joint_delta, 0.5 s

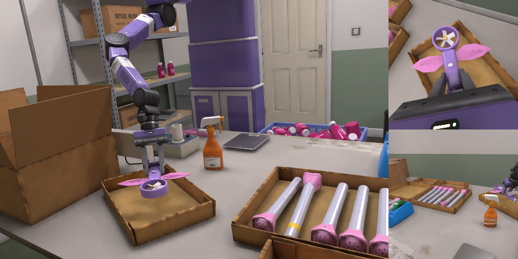R joints -1 72 -118 63 -120 35 47, 897 371 114, 37 30 -88, 64 -77 0, 39. Torso joints 593. Camera 1627 1078 525, -78 -56 -27, -56 82 -10

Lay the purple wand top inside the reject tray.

R486476499460502482484490
